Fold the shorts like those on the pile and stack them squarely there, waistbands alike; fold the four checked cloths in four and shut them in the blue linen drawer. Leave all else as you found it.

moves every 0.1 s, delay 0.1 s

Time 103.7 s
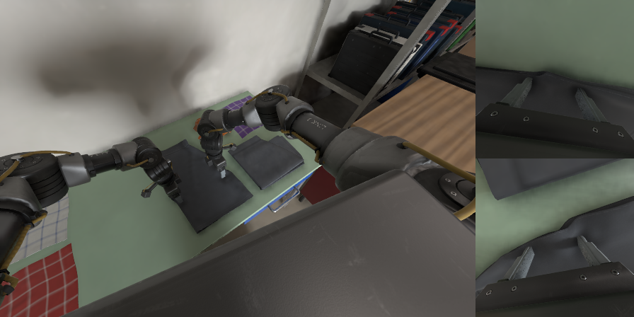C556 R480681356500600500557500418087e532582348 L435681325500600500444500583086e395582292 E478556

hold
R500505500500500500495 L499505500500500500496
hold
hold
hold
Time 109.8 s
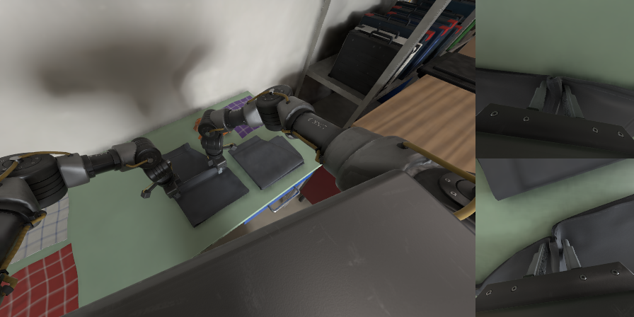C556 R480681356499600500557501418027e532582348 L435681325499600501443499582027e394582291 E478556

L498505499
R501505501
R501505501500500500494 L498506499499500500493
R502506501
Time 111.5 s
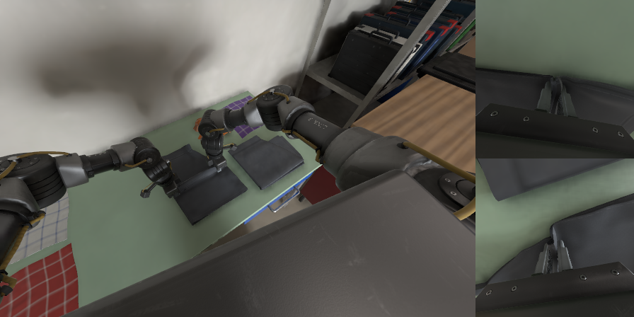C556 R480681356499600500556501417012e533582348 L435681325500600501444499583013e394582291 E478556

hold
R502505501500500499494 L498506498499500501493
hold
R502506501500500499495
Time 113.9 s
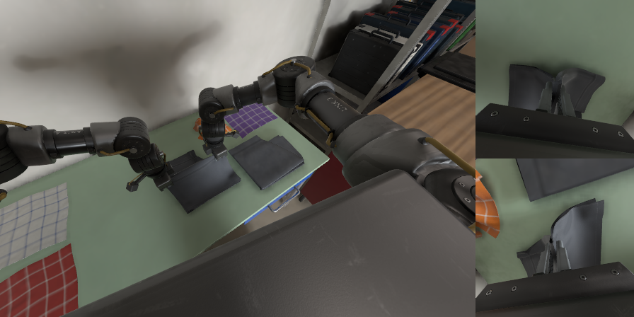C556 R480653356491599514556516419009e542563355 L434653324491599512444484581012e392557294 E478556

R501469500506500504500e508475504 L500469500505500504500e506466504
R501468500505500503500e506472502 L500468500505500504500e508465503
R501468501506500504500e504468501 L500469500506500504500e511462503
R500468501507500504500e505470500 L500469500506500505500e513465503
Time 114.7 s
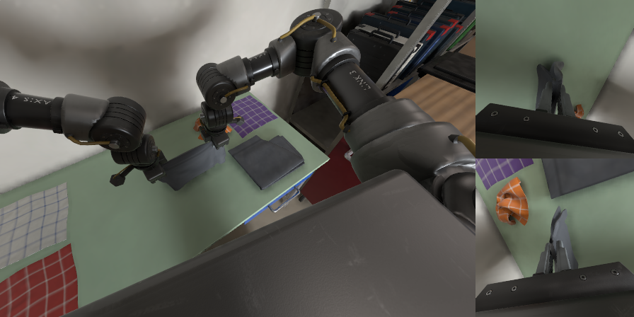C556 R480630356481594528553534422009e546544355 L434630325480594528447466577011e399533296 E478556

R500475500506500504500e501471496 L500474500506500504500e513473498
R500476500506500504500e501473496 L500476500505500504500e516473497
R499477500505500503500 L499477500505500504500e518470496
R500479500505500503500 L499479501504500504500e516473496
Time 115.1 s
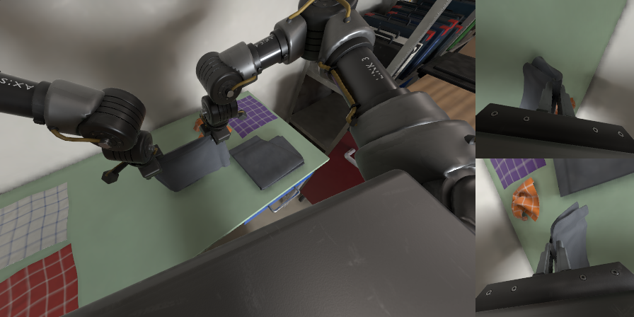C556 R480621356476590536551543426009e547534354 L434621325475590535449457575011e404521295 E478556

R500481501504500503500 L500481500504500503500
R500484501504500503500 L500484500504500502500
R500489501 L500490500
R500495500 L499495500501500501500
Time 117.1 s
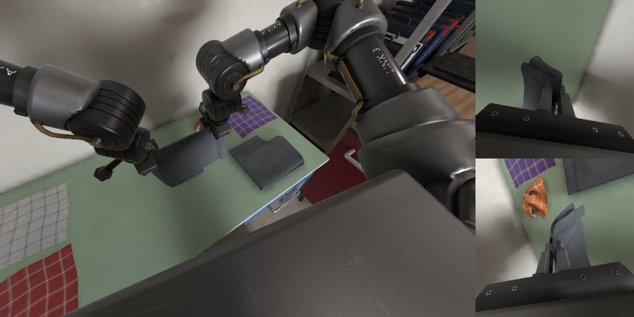C556 R480613357472587541549549428009e549529353 L434613326472587540451451572011e409512293 E478556

hold
hold
hold
hold
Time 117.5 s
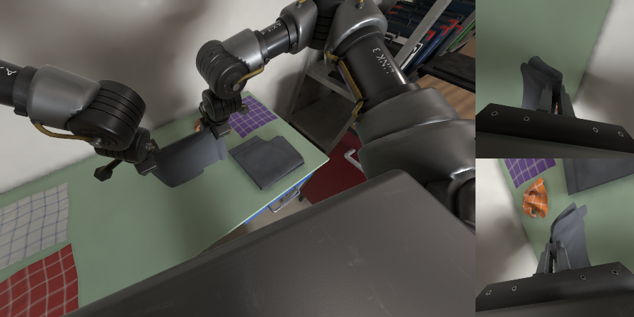C556 R480613357472587541549549428009e549529353 L434613326472587540451451572011e409512293 E478556

hold
hold
hold
hold
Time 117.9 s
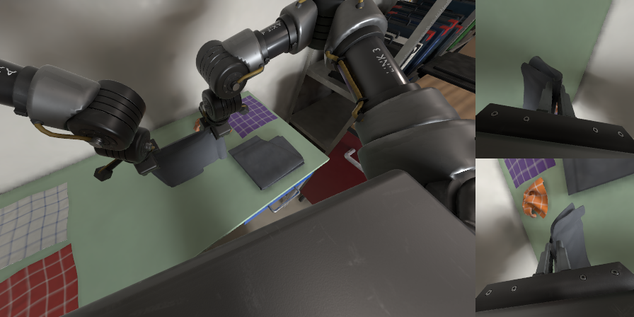C556 R480613357472587541549549428009e549529353 L434613326472587540451451572011e409512293 E478556

hold
hold
hold
hold
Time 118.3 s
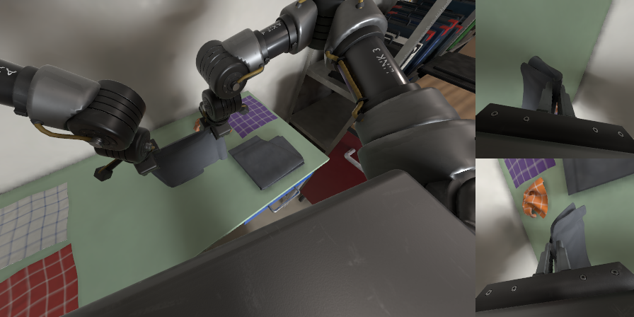C556 R480613357472587541549549428009e549529353 L434613326472587540451451572011e409512293 E478556

hold
hold
hold
hold
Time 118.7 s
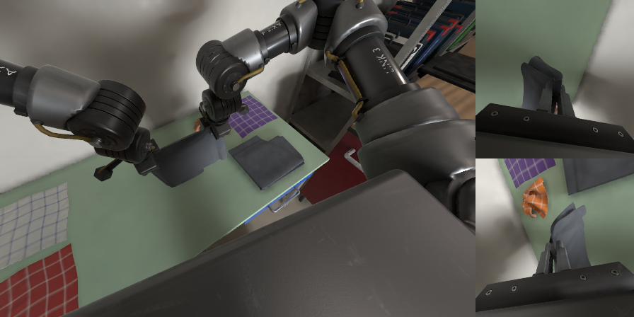C556 R480613357472587541549549428009e549529353 L434613326472587540451451572011e409512293 E478556

hold
hold
hold
hold
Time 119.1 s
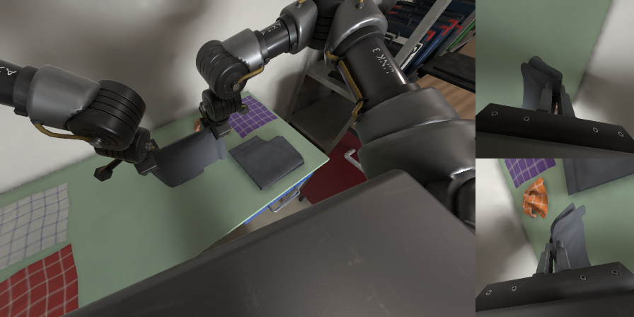C556 R480613357472587541549549428009e549529353 L434613326472587540451451572011e409512293 E478556

hold
hold
hold
hold
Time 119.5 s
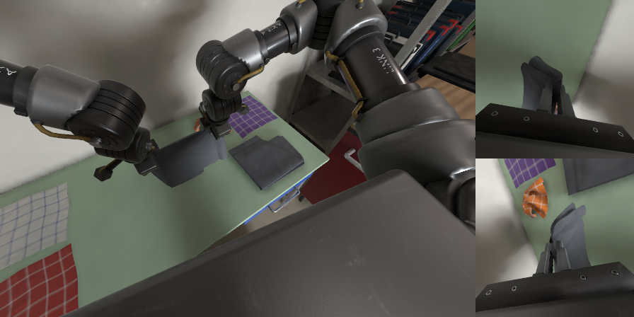C556 R480613357472587541549549428009e549529353 L434613326472587540451451572011e409512293 E478556

hold
hold
B500500502
B500500508
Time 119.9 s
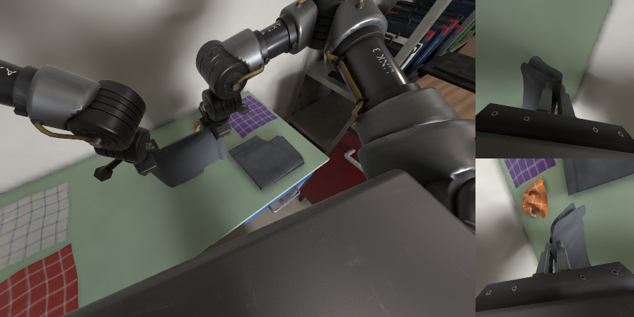C556 R480613357472587541549549428009e549529353 L434613326472587540451451572011e409512293 E478556

B500500516
B500500524
R498500499 B500500532
B500500539
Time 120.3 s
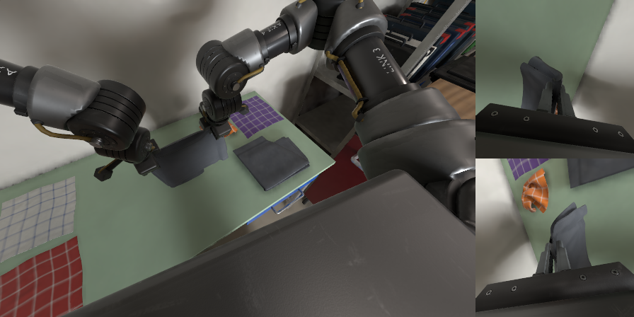C556 R480613357472587541549549428009e550529353 L434613325472587540451451572011e410512294 E478556

L498500498 B500500545
R500499499 L499499498 B500500552
B500500557
R499498499 B500500564
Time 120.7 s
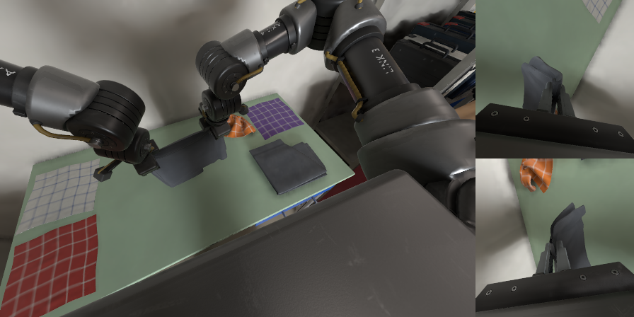C556 R480613356472587541549549428009e551529352 L434613325472587540451451572011e411512295 E478556

B500500568
B500500573
L499499499 B500500576
B500500579
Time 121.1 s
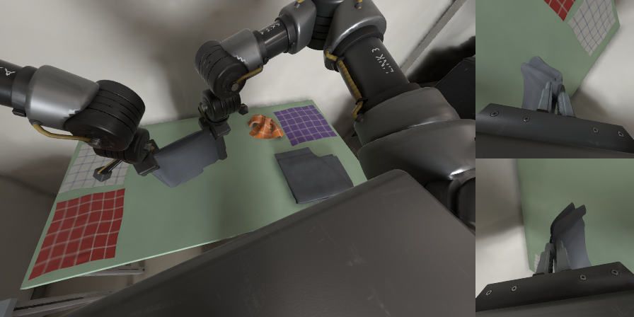C556 R479613356472587541549549428009e552528352 L434613325472587540451451572011e411512296 E478556

B500500581
B500500582
B500500585
B500500585
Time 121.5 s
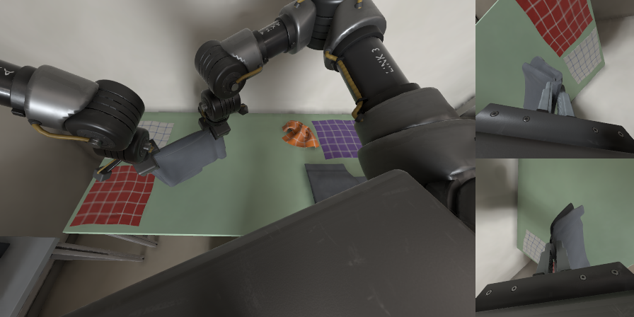C556 R479613356472587541549549428009e548528353 L434613325472587540451451572010e409512293 E478556

B500500585
B500500583
B500500582
B500500577
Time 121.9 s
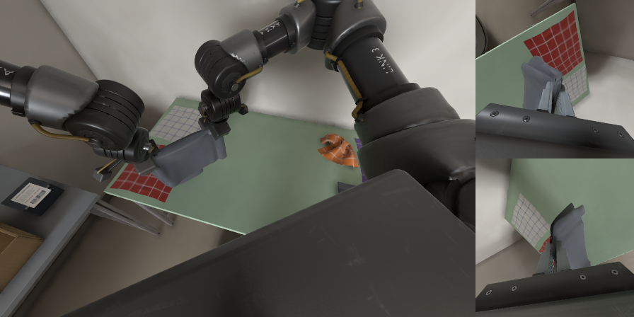C556 R479613356472587541549549428009e552528352 L434613325472587540451451572010e411512296 E478556

B500500575
B500500572
B500500567
B500500561
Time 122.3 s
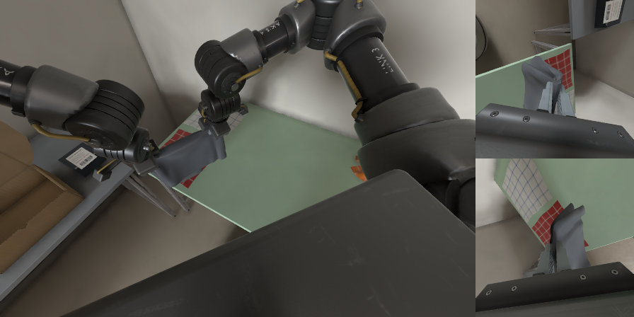C556 R479613356472587541549549428009e548528353 L434613325472587540451451572010e409512293 E478556

B500500557
B500500549
R502500500 B500500543
L501500500 B500500536
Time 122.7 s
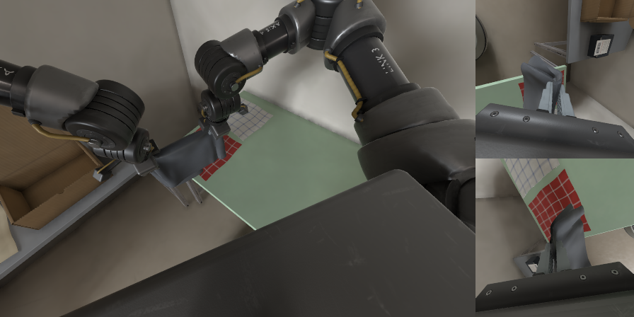C556 R480613356472587541549549428009e550528352 L434613325472587540451451572010e410512295 E478556

B500500530
B500500522
R502499500 L501499500 B500500514
B500500506
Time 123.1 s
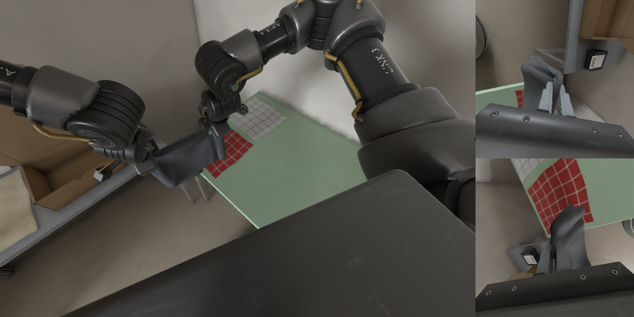C556 R480613356472587541549549428009e549529353 L434613325472587540451451572010e410512294 E478556

B496500501
B487500500
R502499499 B475500500
B464500500
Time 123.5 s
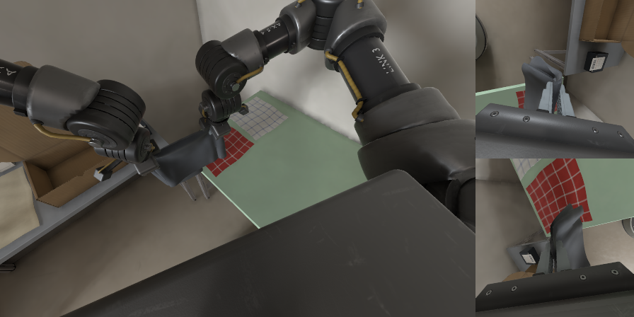C556 R480614356472587540549549428009e548528353 L434614325472587539451452572010e409512293 E478556

B454500499
B446500499
L501498498 B440500500
B437500500
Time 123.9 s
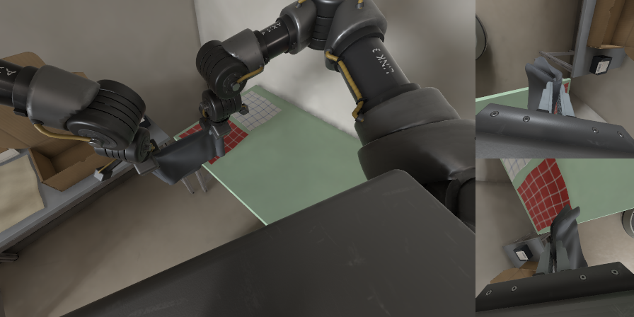C556 R480613357472587541549549428009e548529353 L434613326472587540451451572010e409512293 E478556

B433500500
B433500500
B434500500
B438500500
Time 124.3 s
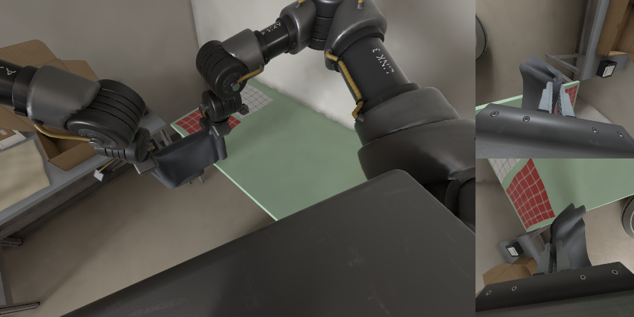C556 R480613357472587541549549428009e547529356 L434613326472587540451451572010e408512297 E478556

B445500500
B453500500
B461500500
B471500500
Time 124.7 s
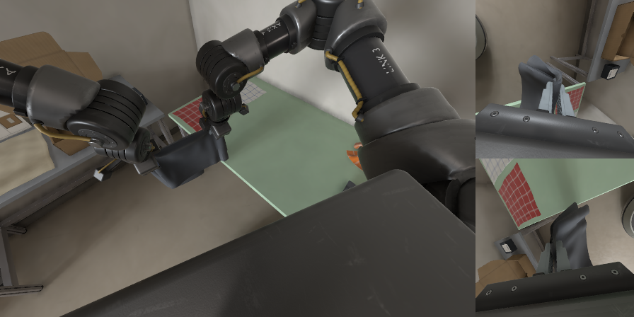C556 R480613357472587541549550429009e547529356 L434613326472587540451451572010e408512296 E478556

B482500500
B493500499
B499500495
B501500488
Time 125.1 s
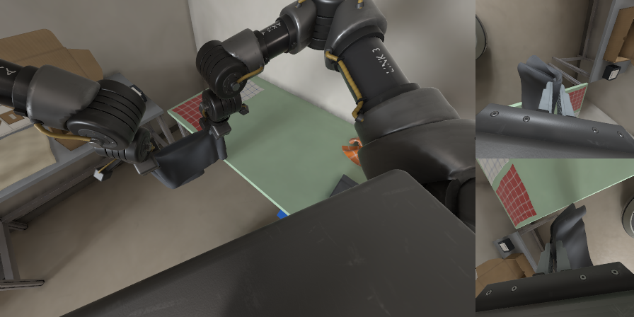C556 R480613357472587541549550429009e548529354 L434613326472587540451451572010e409512294 E478556

B501500479
L502499499 B500500471
B500500464
R503498499 B500500457
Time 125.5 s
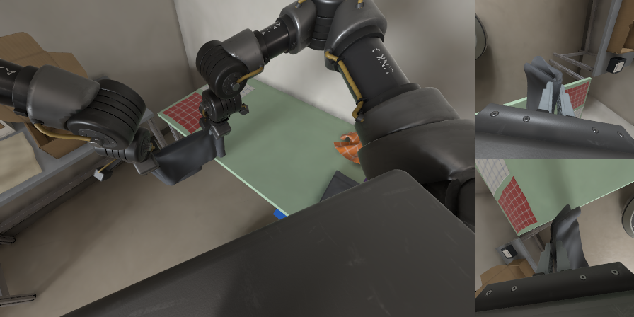C556 R480613357472587541549549428009e549529353 L434613326472587540451451572010e410512294 E478556

B500500449
L500500501 B500500443
R501500500 B500500437
B500500433
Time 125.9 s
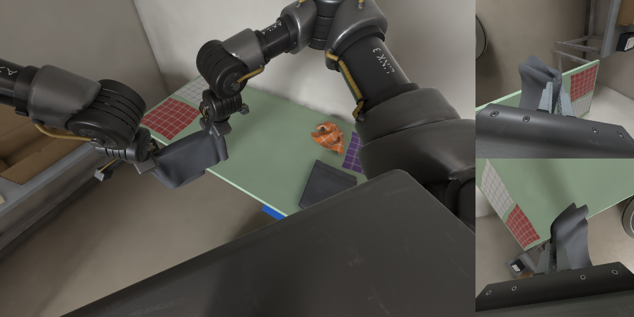C556 R480613357472587541549549428009e546528354 L434613326472587540451451572010e408512291 E478556

L502498499 B500500428
B500500423
R501500500 B500500419
B500500418
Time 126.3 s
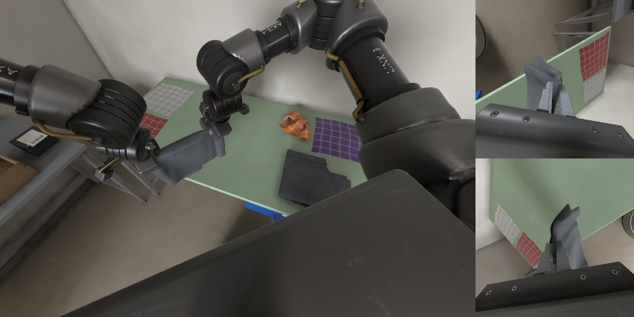C556 R480613357472587541550549428009e545529354 L434613326472587540451451572010e408512290 E478556

R501499500500501500500 B500500417
B500500416
B500500417
B500500417
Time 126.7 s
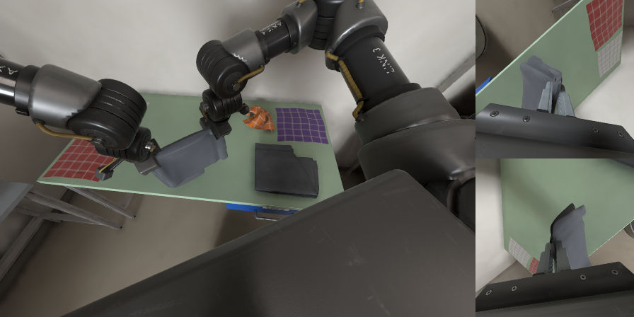C556 R480613357473587541549549428009e549528353 L434613326472587540451451572010e410512293 E478556

B500500420
B500500421
B500500425
B500500428
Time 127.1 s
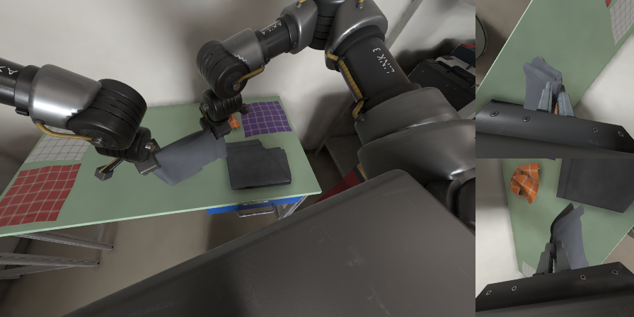C556 R480613357473587541549549428009e549528353 L434613326472587540451451572010e410512293 E478556

B500500434
B500500440
B500500446
L499500499 B500500452
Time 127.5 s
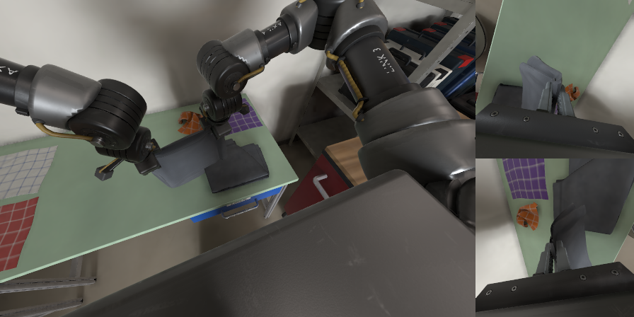C556 R480613357473587541549549428009e546528354 L434613326472587540451451572011e408512291 E478556

R499500499 B500500460
B500500467
L499499499 B500500475
R499499499 B500500482
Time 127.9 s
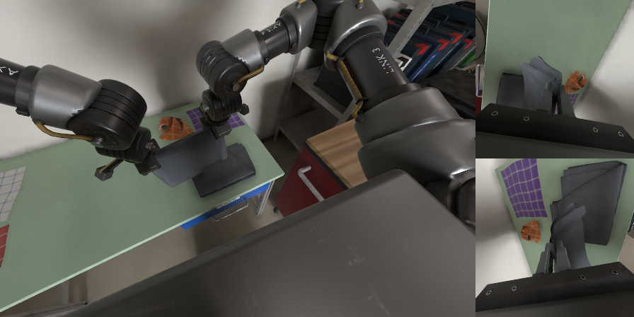C556 R480613357473587541549549428009e547529353 L434613326472587540451451572011e409512292 E478556

R498499499 L498499498 B500500491
hold
hold
hold
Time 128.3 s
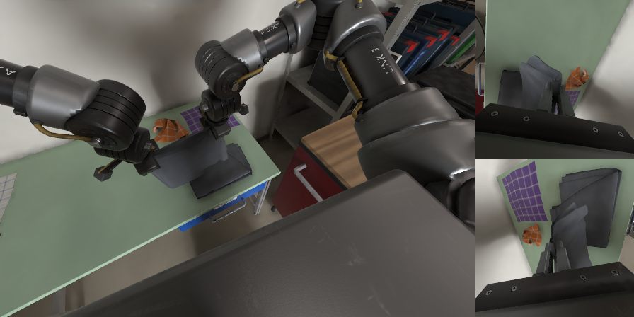C556 R480613356473587541549549428009e548529353 L434613325472587540451451572011e409512293 E478556

hold
hold
hold
hold
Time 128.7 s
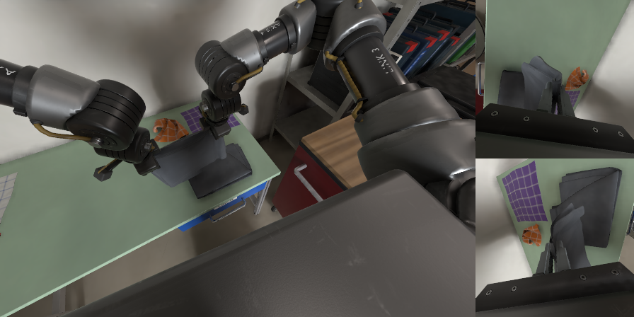C556 R480613356473587541549549428009e548529353 L434613325472587540451451572011e409512293 E478556

hold
hold
hold
hold
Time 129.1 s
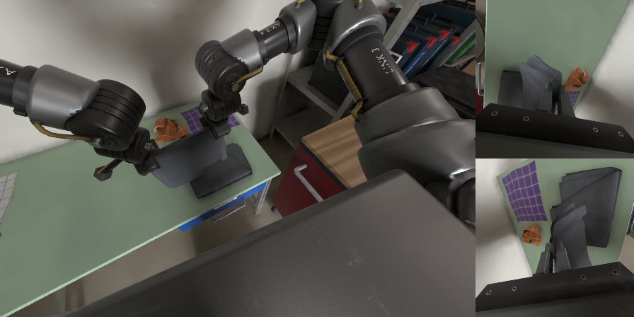C556 R480613357473587541549549428009e548529353 L434613325472587540451451572011e409512293 E478556

hold
hold
hold
hold
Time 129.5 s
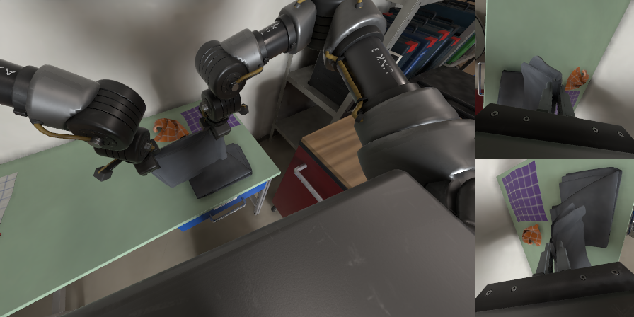C556 R480613357473587541549549428009e548529353 L434613325472587540451451572011e409512293 E478556

hold
hold
hold
hold
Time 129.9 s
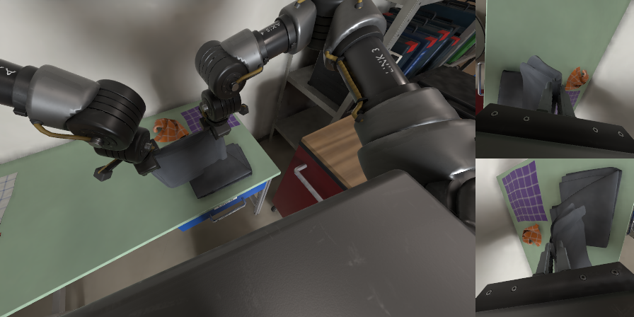C556 R480613357473587541549549428009e548529353 L434613325472587540451451572011e409512293 E478556

hold
hold
hold
hold
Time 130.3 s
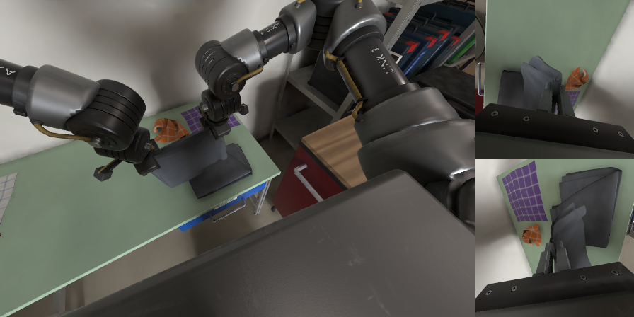C556 R480613357473587541549549428009e548529353 L434613325472587540451451572011e409512293 E478556

hold
hold
hold
hold
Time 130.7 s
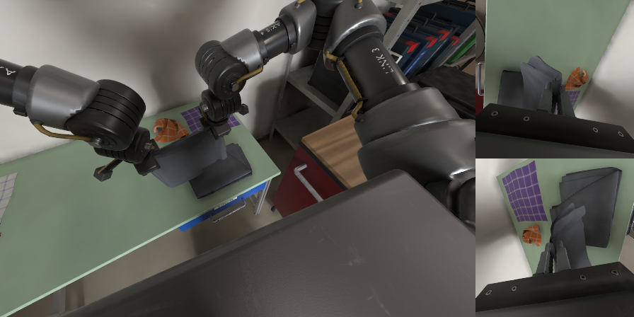C556 R480613357473587541549549428009e548529353 L434613325472587540451451572011e409512293 E478556

hold
hold
R501499505 L501499505
R501499510 L501498511
R502499514500501500500 L502498515500501500500
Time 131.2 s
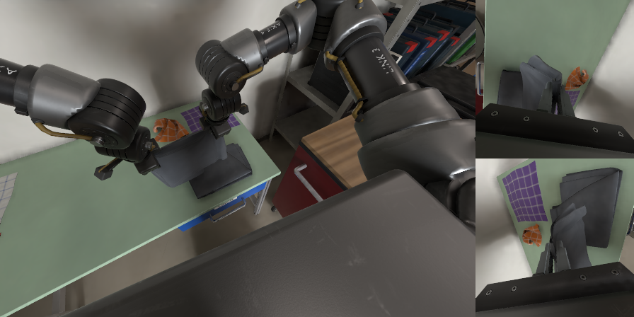C556 R480613358473587541549549428009e548529353 L434613327472587540451451572011e410512294 E478556

R502499516 L501499516
R502498516 L501499517
R501498516500501501500 L501498517501501500500
R501498517 L501498518
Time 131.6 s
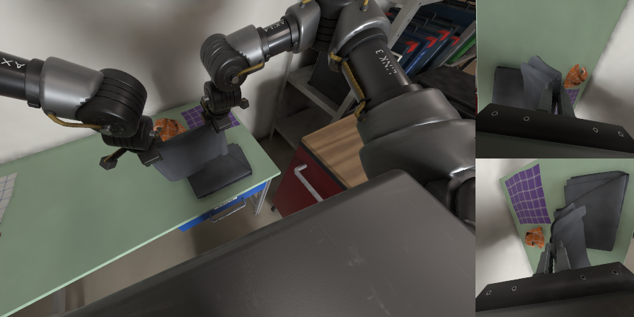C556 R481613364473587541549549428009e552530354 L434613333472587540451451573011e409514294 E478556

R502498518 L502498519501501500500
R502498520501501500500 L501499521
R502499521 L501499522501501500500
R501499521 L500499522
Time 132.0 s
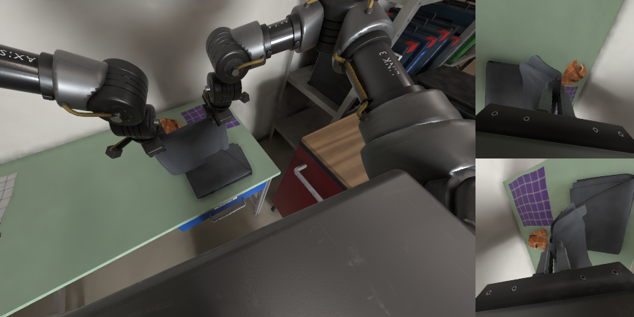C556 R481612372473587542548550427009e555531355 L435613342473587541452451573011e409516295 E478556

R500499521500501501500 L500498523501502500500
R500499521500502501500 L500498523e505502503
R501499522 L500499524
R501499524 L499499525501501500500
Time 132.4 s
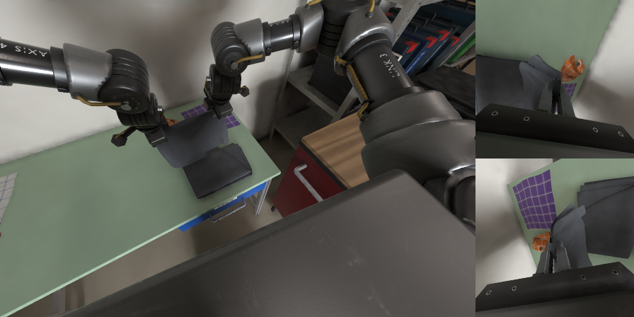C556 R481613380474587542546550426009e557533355 L435612350473587542453450573011e410517296 E478556

R500499525501501500500e500500500 L498500527
R499499527501502500500 L498500529500502500500
R498499528 L498500530
R499500529 L497499531
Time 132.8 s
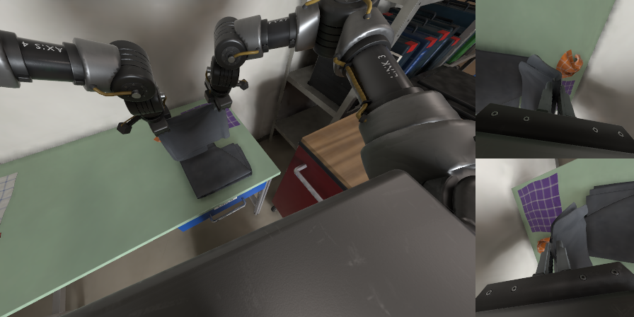C556 R481613391474587543545550426009e557534355 L434613363474587542455451574011e414521299 E478556

R499500530500501501500 L497500532501501501500
R499500528500502501500 L497500531501502500500
R498501526500502500500 L497501528501502500500e512508506
R497502521 L495502523
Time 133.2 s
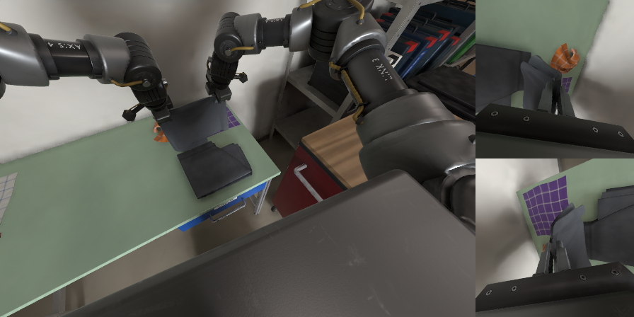C556 R480613401475587543544550425009e555536355 L433613374475587543456450575011e416524301 E478556

R496505516501501500500 L495505518
R497515511 L496514512500501500500e501521506
R498525506 L498524506e497527506
R502528497 L502528497e496522504
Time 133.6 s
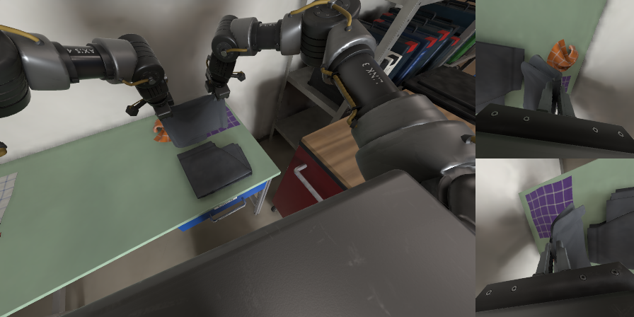C556 R479617408475587543543550425009e551539356 L431617381475587543457451576011e420529303 E478556

R506526489 L506526489
R510522483 L510523482501500501500
R512520479e514509502 L512520479
R512517478501500501500e514506502 L513518478501500501500
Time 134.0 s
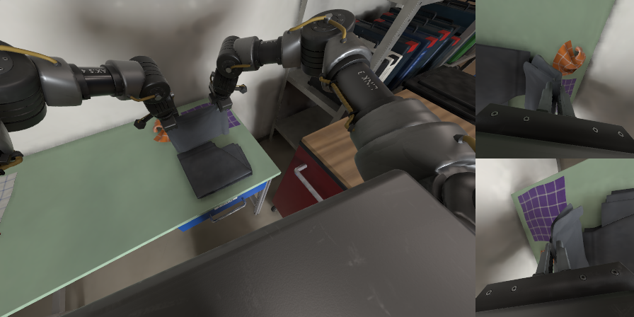C556 R482627403475586544543550425009e554545356 L434627376475586544457450575011e418536304 E478556

R513517478501500501500 L512517478
R513517479501500501500 L512517478502500501500
R512517479501501501500 L512517479
R512516478502500501500 L512516478502500501500
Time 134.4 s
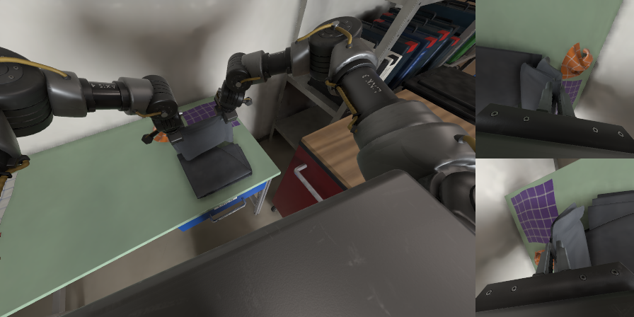C556 R487634395474585545542552426009e560548357 L439634368474585545458448574011e418540305 E478556

R512515478502500501500 L512515478
R512515478502500501500 L512515478501500501500
R512515479 L512515479501500501500e509508503
R511515480501500501500 L512515480502500501500e510508503
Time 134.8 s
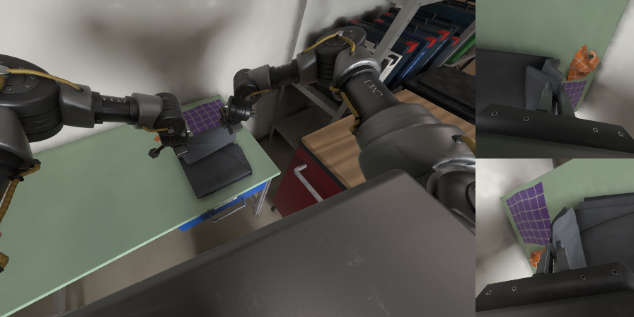C556 R492641386473584547542555427009e566553357 L444641359473584547458446573011e420544306 E478556

R511515480502500501500 L511514480e511509504
R511514481502500501500 L511514480501500501500
R511514480502500501500e507510499 L511514480502500501500
R511513481e507508500 L510514481502500501500
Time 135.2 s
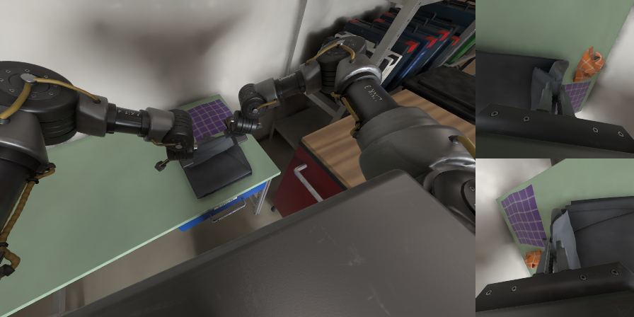C556 R495646379472583549541556428009e568557357 L448646352472583549459444572011e423547307 E478556

R511513482502500501500e508511499 L510513481502500502500
R510513483e507511499 L510512483
R510513483502500501500 L510513483501500501500
R509512484 L509512484502500501500
